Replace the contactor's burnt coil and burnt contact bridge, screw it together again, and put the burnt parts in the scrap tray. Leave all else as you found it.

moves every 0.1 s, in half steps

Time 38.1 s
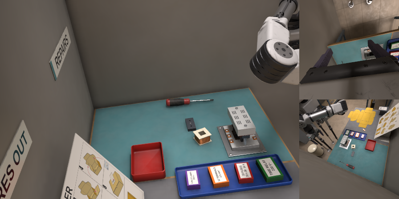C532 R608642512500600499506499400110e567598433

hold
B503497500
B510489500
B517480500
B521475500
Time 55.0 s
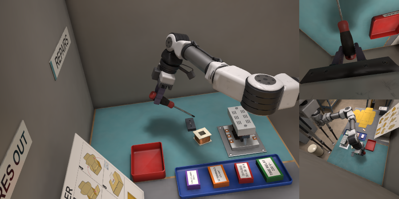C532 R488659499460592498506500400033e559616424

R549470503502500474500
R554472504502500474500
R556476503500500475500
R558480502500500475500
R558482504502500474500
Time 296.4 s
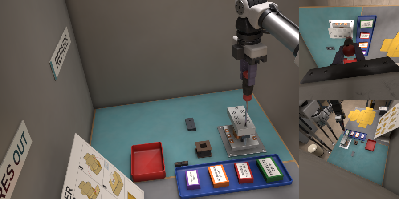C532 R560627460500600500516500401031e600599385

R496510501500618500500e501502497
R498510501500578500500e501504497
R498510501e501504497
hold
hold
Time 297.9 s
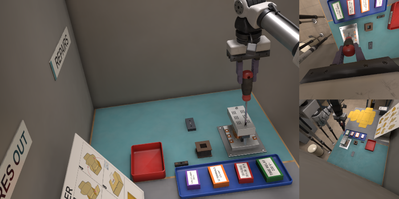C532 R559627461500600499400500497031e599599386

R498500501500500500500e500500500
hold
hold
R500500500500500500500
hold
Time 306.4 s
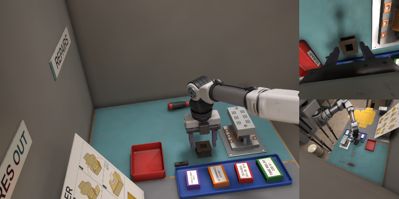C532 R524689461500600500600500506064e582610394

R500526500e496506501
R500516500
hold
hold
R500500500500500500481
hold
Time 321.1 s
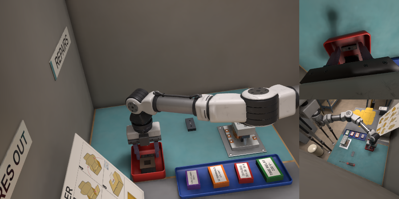C532 R475693460500600500600500505056e558625424

hold
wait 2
R500476500
R500448500500500500534
R500426500
R504418499
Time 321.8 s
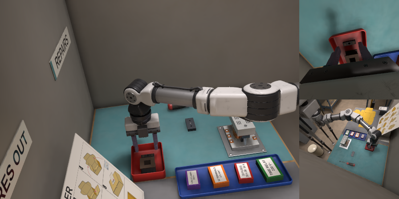C532 R475682460500600500600500505056e558622424

R525408500e517446482
R551402500e530434463
R567410499e539438452
R569430499e539452452
R557454500e532466462
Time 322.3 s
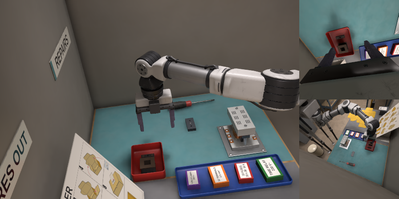C532 R489661460499600500600501505090e566608415

R540468502e522476476
R521484501
hold
hold
hold
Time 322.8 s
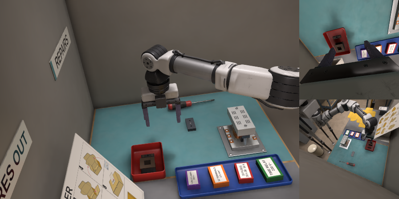C532 R493658460500600500600500505090e569604412

hold
hold
hold
hold
hold
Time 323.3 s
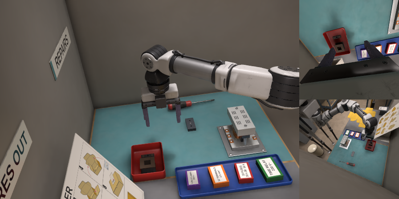C532 R493658460500600500600500505090e569604412

hold
hold
hold
hold
hold
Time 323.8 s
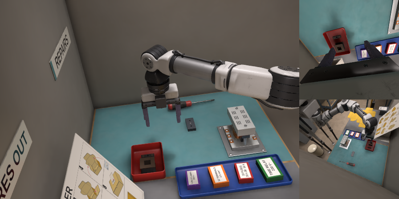C532 R493658460500600500600500505090e569604412

done
